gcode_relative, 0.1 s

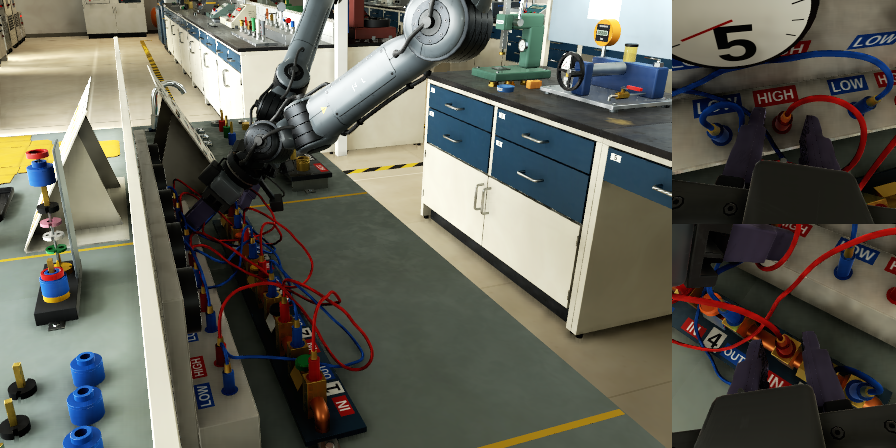R 367 -156 77, 54 47 -70, 65 -76 0, 32. L 462 -71 78, 67 -24 -70, -33 -94 0, 32. Base. Camera 535 960 493, -29 -87 -39, -95 32 0

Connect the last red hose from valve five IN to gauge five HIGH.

T1 G91 G1 X-5.2 Y-3.8 Z6.4
T2 G91 G1 X-8.0 Y2.5 Z7.3
